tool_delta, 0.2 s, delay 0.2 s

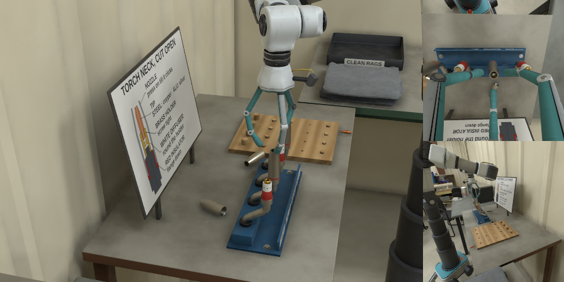R 130 651 1170, -2 100 -3, -71 -3 -70, 46, tips 0 -30 199, 25 15 200, -25 15 199. Base. Camera 869, -1 48 88, 100 2 0

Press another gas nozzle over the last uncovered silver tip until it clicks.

R440543529502500495505t500498500i502501500m498501500 B500500500
